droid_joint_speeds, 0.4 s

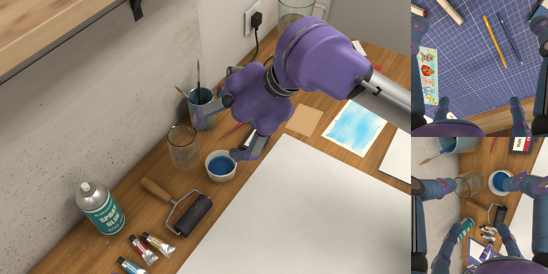R joints 21 31 98 59 -107 -88, 687 -460 966, 51 -9 -86, -48 80 -37, 106, tips 0 -63 179, 64 0 179, 0 63 179, -63 0 179. L joints 49 0 55 48 -131 138, 736 258 892, 0 0 -100, 0 -100 0, 195, tips 0 110 179, 110 0 179, 0 -110 179, -110 0 179. Camera 528 -40 1508, 28 -54 -79, -93 -37 -8

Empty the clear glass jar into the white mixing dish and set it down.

done
